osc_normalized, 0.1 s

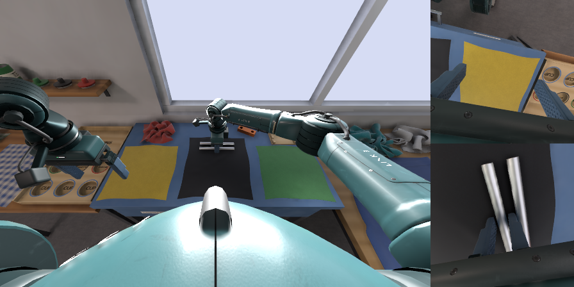R 523 -7 816, 1 0 -100, 100 -1 1, 21. L 293 296 989, 0 0 -100, 0 100 0, 110. Base. Head 0 49. Camera 107 0 1320, 66 0 -75, 0 -100 0

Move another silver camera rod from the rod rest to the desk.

[-0.001, 0.000, 0.036, 0.000, 0.000, 0.000, 0.62, 0.000, 0.000, 0.000, 0.000, 0.000, 0.000, -1.00, 0.000, 0.000, 0.000, 0.000, 0.000]
